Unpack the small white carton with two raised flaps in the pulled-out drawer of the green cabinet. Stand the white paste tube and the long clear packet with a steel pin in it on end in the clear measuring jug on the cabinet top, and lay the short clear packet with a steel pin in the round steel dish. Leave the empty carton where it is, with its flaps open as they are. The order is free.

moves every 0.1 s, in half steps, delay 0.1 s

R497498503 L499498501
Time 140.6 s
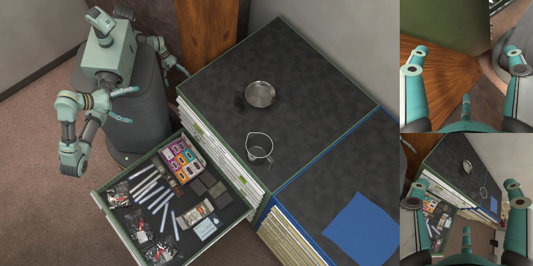C567 R417830428579553532555463425142t500418647i571541647m429541647e361856371 L449981547541582461423508437142t500582647i571459647m429459647e368949607

hold
Re510500498
hold
Re520500497
hold
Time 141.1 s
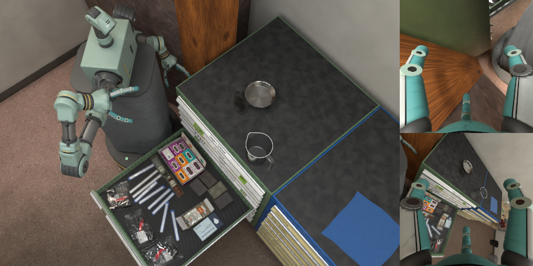C567 R417830428579553532555463425142t500418647i571541647m429541647e362856370 L449981547541582461423509437142t500582647i571459647m429459647e368949607

Re520500497
hold
Re514502497
hold
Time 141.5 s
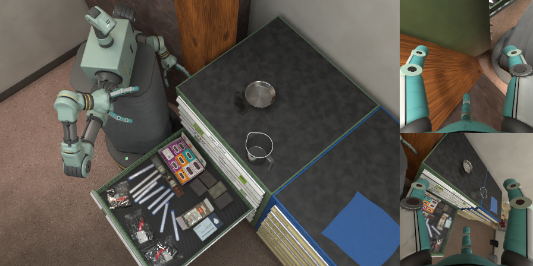C567 R417830428579553532555463425142t500418647i571541647m429541647e365856370 L449981547541582461423509437142t500582647i571459647m429459647e368949607

Re513500498
hold
Re514496500
hold
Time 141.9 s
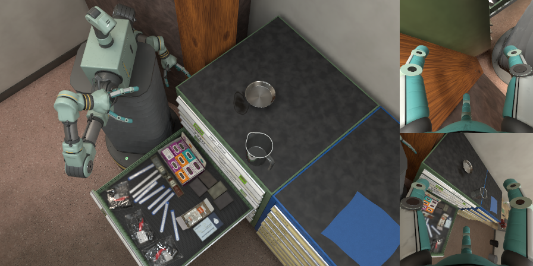C567 R417830428579553532555463425142t500418647i571541647m429541647e367856370 L449981547541582461423508437142t500582647i571459647m429459647e368949607

hold
Re511498500
hold
hold
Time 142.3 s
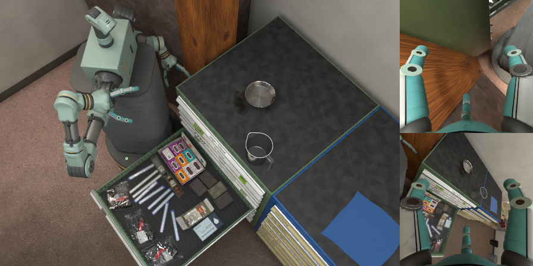C567 R417830428579553532555463425142t500418647i571541647m429541647e368856369 L449981547541582461423508437142t500582647i571459647m429459647e368949607

Re511498500
hold
Re516500498
hold
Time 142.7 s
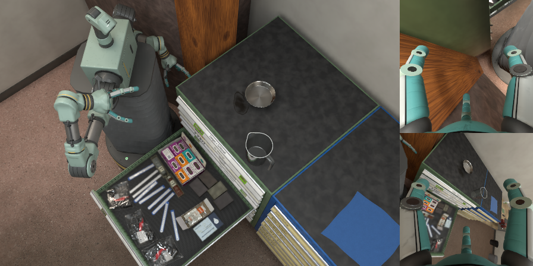C567 R417830428579553532555463425142t500418647i571541647m429541647e370855369 L449981547541582461423509437142t500582647i571459647m429459647e368949607

Re517498500
Rt500501500i499500500m501500500
R508504500507504504500t500509500i492496500m508496500
R525514494516508509500t500512500i490494500m510494500
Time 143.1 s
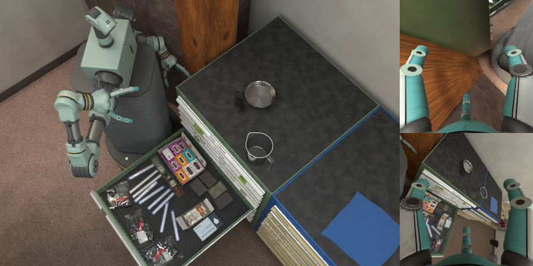C567 R417830428579553532555463425142t500419647i570541647m430541647e373855369 L449981547541582461423508437142t500582647i571459647m429459647e368949607

R546528483530514518500t500511500i491494500m509494500
R566542474544516523500t500508499i491495499m509495499
R583554465559520525500t500506500i491495500m509495500
R591562459567522525500t500505500i491495500m509495500
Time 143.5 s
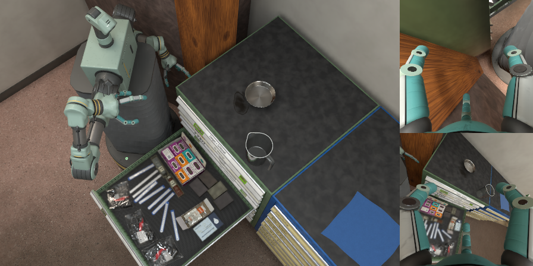C567 R426835424575555536552484416117t500433647i557533647m443533647e371861368 L449981547541582461423508437142t500582647i571459647m429459647e368949607

R594570454570524525500t500506500i490494500m510494500
R591576451573526522500t500507500i490494500m510494500
R586584450573528522500t500508500i490494500m510494500
R582588448573530519500t500508500i490494500m510494500e445564517
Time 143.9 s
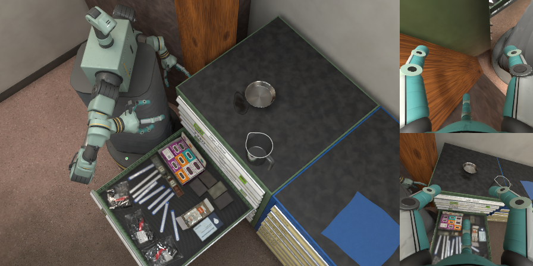C567 R442848416574548548539528412095t500440647i546527647m454527647e364874369 L449981547541582461423508437142t500582647i571459647m429459647e368949607

R576592446574532518500t500508500i496498500m504498500e445558520
R571596446573534516500t500508500i496498500m504498500
R564598445573534516500t500508500i497498500m503498500e467562521
R557600446571536515500t500501500i499499500m501499500
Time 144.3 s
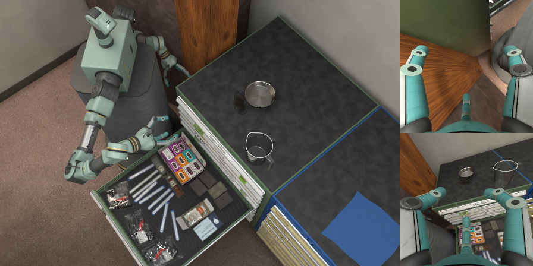C567 R456864407578535552518567428078t500450647i539523647m461523647e355884372 L449981547541582461423508437142t500582647i571459647m429459647e368949607

R550600448571536512500t500508499i487493497m513493497
R543600449571538512500t500504500i498499500m502499500
R535600451571540512500t500505500
R530600451568542512500
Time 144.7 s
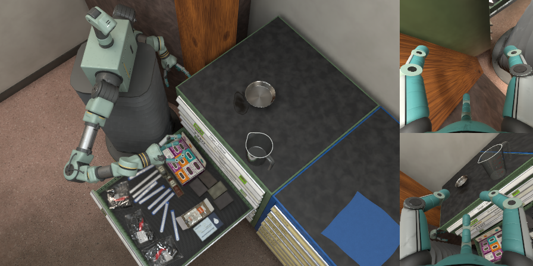C567 R465881398586521546499592461063t500457646i533519646m467519646e351895376 L449981547541582461423508437142t500582647i571459647m429459647e368949607

R524600451567542514500t500501500
R520600453567544514500
R516598454567544514500
R513598457567544514500
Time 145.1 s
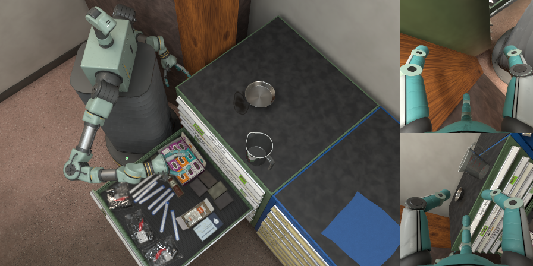C567 R470898389595512530486599503067t500458647i536521647m464521647e347904381 L449981547541582461423508437142t500582647i571459647m429459647e368949607

R509598459565546515500
R507596460565546515500
R506592464565546515500e521400457
R505590466565546515500e539418459
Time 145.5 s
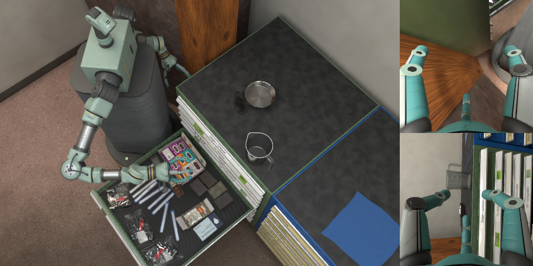C567 R472915381599513509484588544067t500458647i536521647m464521647e344901381 L449981547541582461423509437142t500582647i571459647m429459647e368949607

R503594462564548517500e546450469
R500594462563550518500e549470475
R499590463563550518500e555480477
R499586466561552520500e556484479
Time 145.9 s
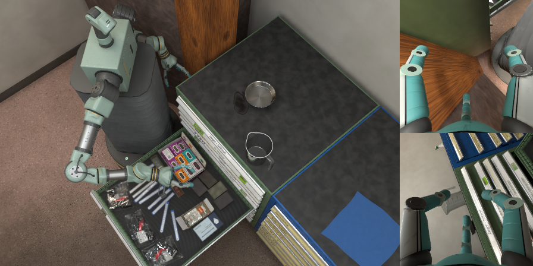C567 R473932374597523489494563577067t500458647i536521647m464521647e351891375 L449981547541582461423508437142t500582647i571459647m429459647e368949607

R498582468560552518500e559488481
R496580469560554518500e562486481
R492578470559554520500e562488484
R491574469559556520500e553500490
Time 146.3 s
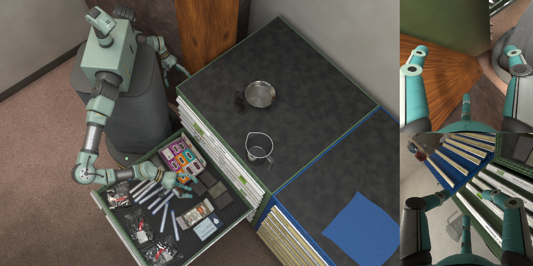C567 R473947368587540472516532593067t500458647i536521647m464521647e360889372 L449981547541582461423508437142t500582647i571459647m429459647e368949607

R486572471556556520500
R484570471556558520500
R482570475554558521500
R481568476553558523500
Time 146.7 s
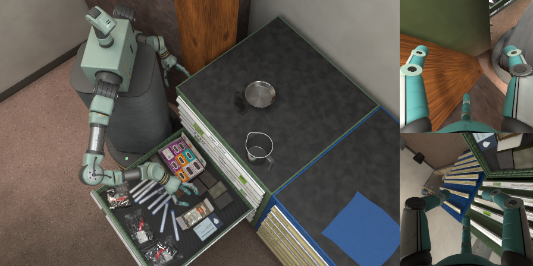C567 R470961361570560462545505589067t500458647i536521647m464521647e368891371 L449981547541582461423509437142t500582647i571459647m429459647e368949607

R480566481551560521500
R477564484550560523500
R477564486550560523500
R477562489550560523500
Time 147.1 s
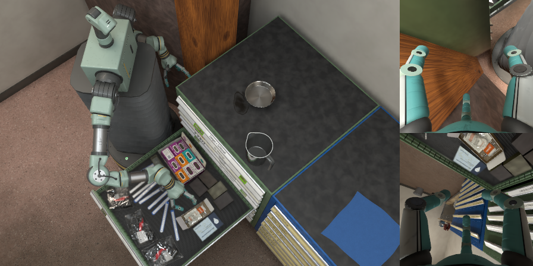C567 R466973357547580462574488567067t500458647i536521647m464521647e373899372 L449981547541582461423508437142t500582647i571459647m429459647e368949607

R479558491547560523500
R479554491543558521500
R481546493537550519500
R486536495530542515500
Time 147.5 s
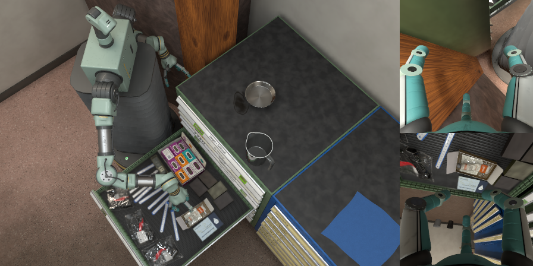C567 R462984355524593473593486533067t500458647i536521647m464521647e380907375 L449981547541582461423508437142t500582647i571459647m429459647e367949607

R490524496520528508500
R493510499510516504500
hold
hold
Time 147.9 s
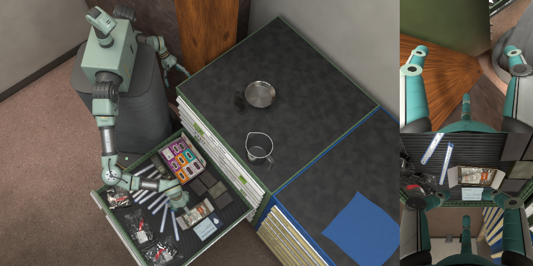C567 R460989355515597481598488516067t500458647i536521647m464521647e385911377 L449981547541582461423508437142t500582647i571459647m429459647e367949607

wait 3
R499494501
R499492501
hold
hold
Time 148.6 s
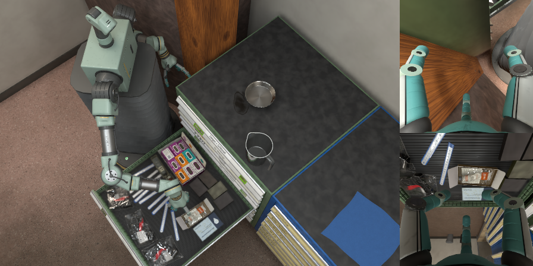C567 R460988355515597481598488516067t500458647i536521647m464521647e385911377 L449981547541582461423508437142t500582647i571459647m429459647e367949607

hold
Rt500512500i489494500m497502500
Rt500514502i492495502
Rt500514502i491495502
Rt500515500i491494501
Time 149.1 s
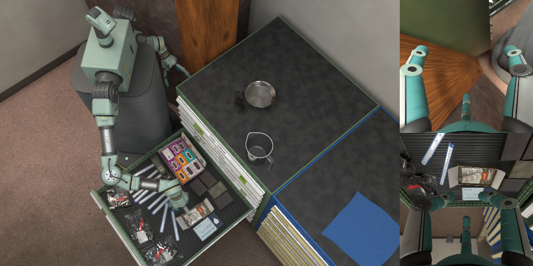C567 R460988355515597481598488516056t500469648i529517648m462522647e385911377 L449981547541582461423508437142t500582647i571459647m429459647e367949607

Rt500514499i489493499
Ri488493498
Rt500505499i491495498
hold
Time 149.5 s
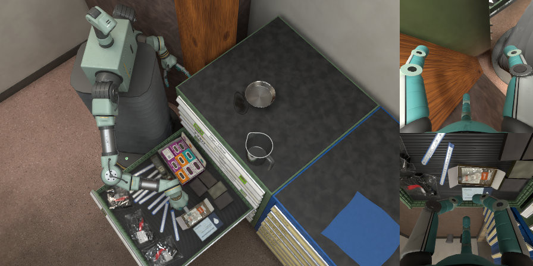C567 R460988355515597481598488516038t500484647i517510648m462522647e385911377 L449981547541582461423508437142t500582647i571459647m429459647e367949607

hold
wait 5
R497500503 L499502501
R497512503e500520503 L499514501e501516501
R497530503e500538503 L499532501e501534501
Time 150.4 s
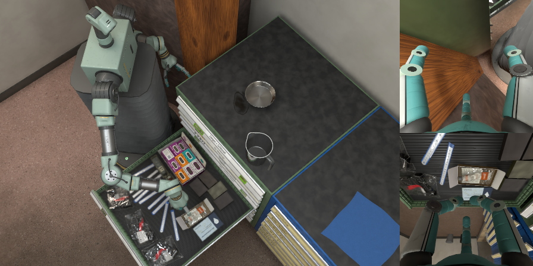C567 R460988355515597481598488516035t500485647i514508647m462523647e385911377 L449981547541582461423509437142t500582647i571459647m429459647e367949607

R499550501e503556503 L499550501e500550500
R499560501e503562503 L499560501e499556499
R499558501e503560503 L499560501e499556499
R499554501e501556501 L499556501e499554499
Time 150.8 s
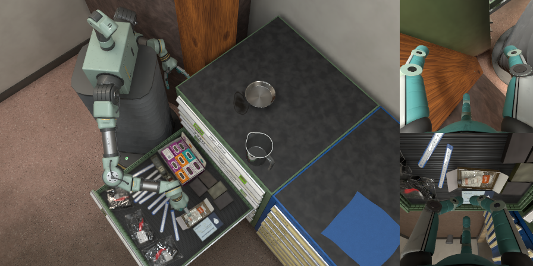C567 R460996355515597481598488516035t500485647i514508647m462523647e385918378 L449989547541582461423508437142t500582647i571459647m429459647e367955607

R499548501e501554501 L499550504e500552500
R499546501e501552501 L499548504e500552500
R499544501e503552500 L499548501e503552500
R497538503e500546497 L499540501e504552501
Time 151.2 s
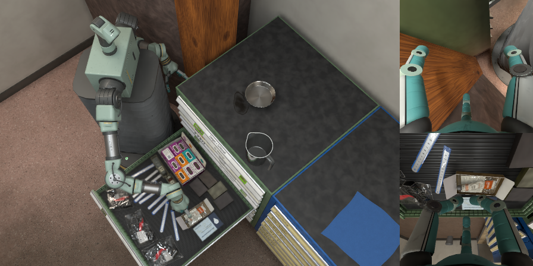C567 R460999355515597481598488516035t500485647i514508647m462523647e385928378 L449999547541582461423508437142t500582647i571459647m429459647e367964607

R499524501e498534496 L499526501e507544501
hold
hold
R499496501
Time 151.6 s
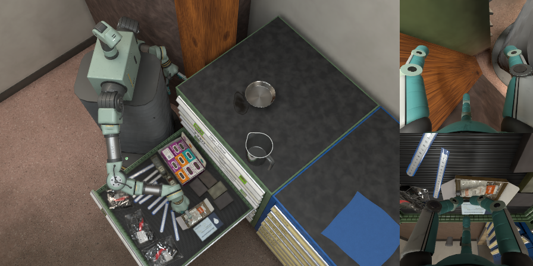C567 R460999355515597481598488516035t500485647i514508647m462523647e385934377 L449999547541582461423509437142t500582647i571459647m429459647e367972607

hold
hold
R506528494
R514558488
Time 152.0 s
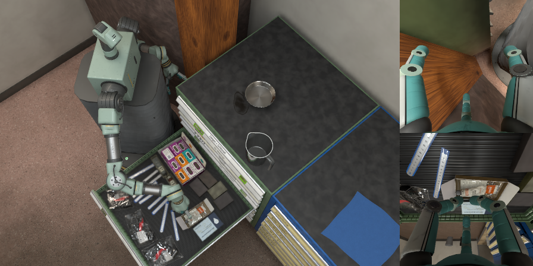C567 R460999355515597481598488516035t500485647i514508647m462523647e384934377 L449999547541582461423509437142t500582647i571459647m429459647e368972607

R517578485
R515576487
R508564491
R504552496 L499498501
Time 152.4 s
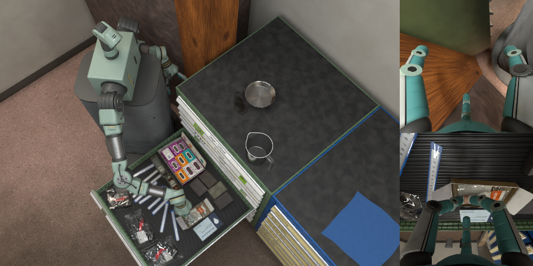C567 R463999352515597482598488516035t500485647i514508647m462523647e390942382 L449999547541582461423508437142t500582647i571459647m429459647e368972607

R500532500
hold
R499502501
hold
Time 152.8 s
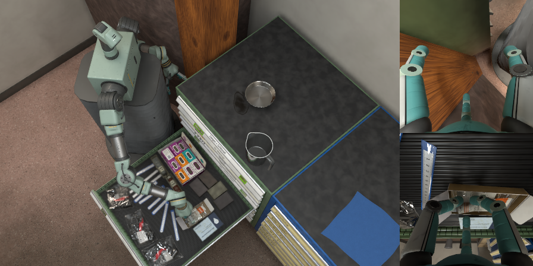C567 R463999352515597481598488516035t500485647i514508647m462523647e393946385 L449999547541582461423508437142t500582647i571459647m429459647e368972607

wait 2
Rt500502500i498499500m509494501
Rm506496503
Rm506496503
Rm507496502
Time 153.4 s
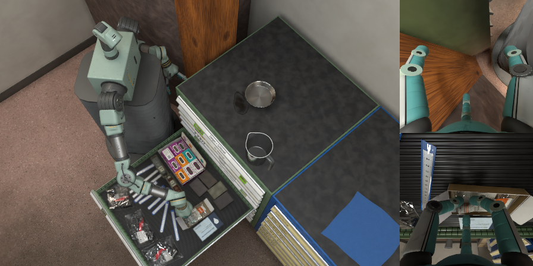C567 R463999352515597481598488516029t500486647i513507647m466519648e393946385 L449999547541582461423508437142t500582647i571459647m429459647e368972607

Rm509495500
Rm511494499
Rm511494499
Ri499500500m511494499
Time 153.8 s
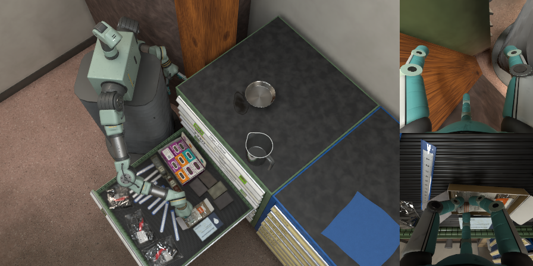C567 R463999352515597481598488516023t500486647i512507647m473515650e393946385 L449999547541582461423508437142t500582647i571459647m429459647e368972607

Ri498501500m511494498
Ri496501499m511494497
Ri495502499
Rt500502499i493503498
Ri493503497
hold
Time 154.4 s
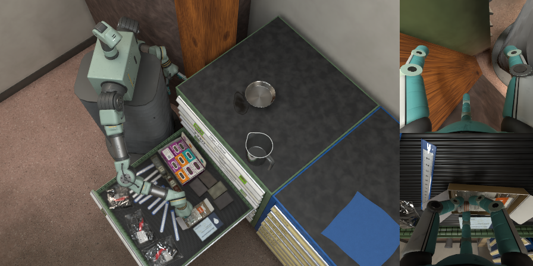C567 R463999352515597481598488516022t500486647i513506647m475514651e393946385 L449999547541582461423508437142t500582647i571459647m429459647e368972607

R499494501
R499484501
R499464501
R499440501
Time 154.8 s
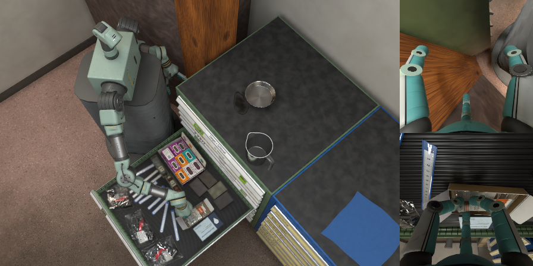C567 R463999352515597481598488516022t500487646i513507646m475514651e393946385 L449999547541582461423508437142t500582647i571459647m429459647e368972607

R499426501
R499422501
R500436503
R499460501
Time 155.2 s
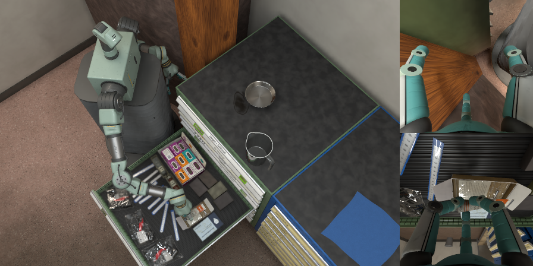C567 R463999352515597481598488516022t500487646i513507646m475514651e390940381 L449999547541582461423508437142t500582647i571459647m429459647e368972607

hold
R499492501
hold
hold
R515466514487488499500
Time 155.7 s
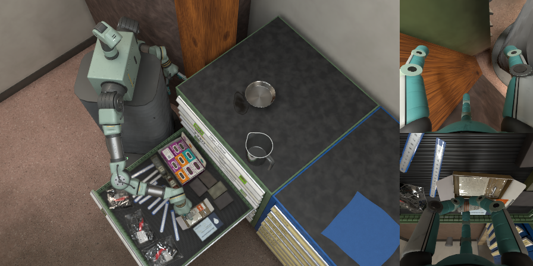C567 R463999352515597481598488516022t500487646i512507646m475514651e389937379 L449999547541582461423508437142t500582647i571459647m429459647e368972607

R529434528477478498500
R543404538467470497500
R548390545466468495500
R554382548466468495500
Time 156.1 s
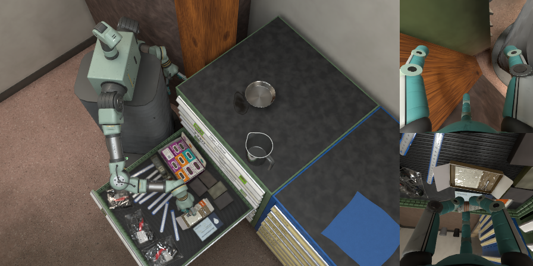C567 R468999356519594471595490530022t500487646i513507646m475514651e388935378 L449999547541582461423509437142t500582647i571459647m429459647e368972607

R552380550466468495500
R552378547466468498500
R551378545466470498500
R549378544466470498500
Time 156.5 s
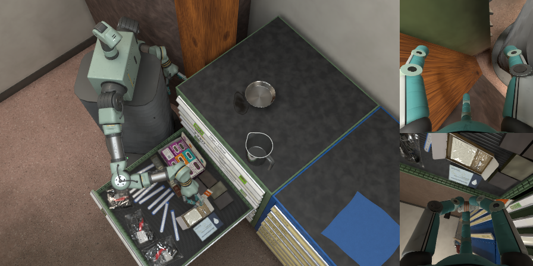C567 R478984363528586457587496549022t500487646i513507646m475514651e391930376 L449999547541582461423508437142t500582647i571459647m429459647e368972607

R548376543467470497500
R545374540466470498500
R543372538467470499500
R542372537467470499500
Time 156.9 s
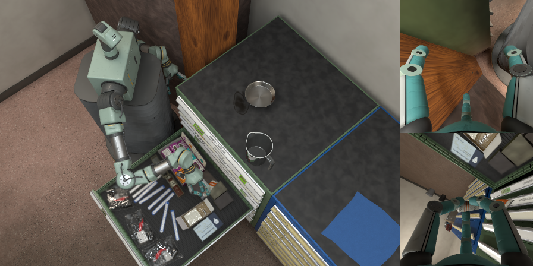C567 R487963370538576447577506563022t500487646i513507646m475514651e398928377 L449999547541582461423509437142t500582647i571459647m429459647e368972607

R541372536467470499500
R539372534469470501500
R538370530469472501500e555480511
R536368529469472501500e557476513
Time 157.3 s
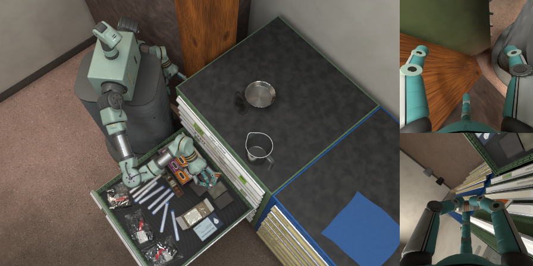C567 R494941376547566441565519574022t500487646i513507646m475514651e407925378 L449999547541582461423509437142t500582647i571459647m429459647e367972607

R535366527470472502500e555472511
R530366526469472504500
R530364523469472504500
R529364522470470505500
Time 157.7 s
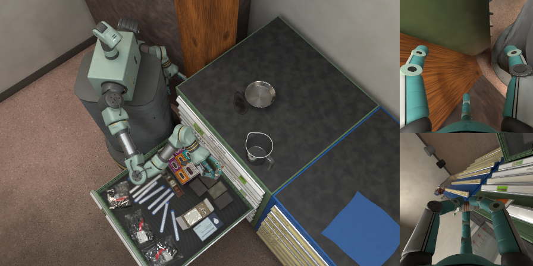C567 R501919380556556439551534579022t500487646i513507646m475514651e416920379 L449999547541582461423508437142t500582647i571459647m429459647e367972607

R530364523470470505500
R536366523472470506500
R542368526472472506500
R552374527473472508500
